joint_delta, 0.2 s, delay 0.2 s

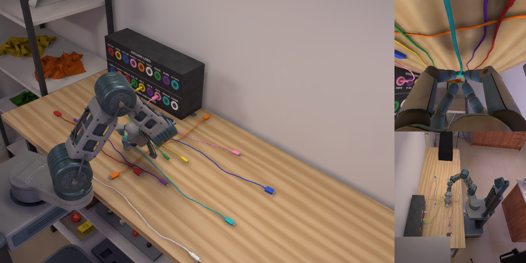R joints 74 -50 27 123 -60 30 -120, 439 -26 80, 11 77 -62, -64 54 55, 23, tips 0 -24 157, 23 0 157, 0 19 156, -19 0 156. Torso joints 575. Base. Camera -324 -940 1026, 63 48 -62, 64 -77 5

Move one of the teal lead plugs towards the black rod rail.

R519508378554525440628498t500503499i496500498m500500500r500500500 B500500500
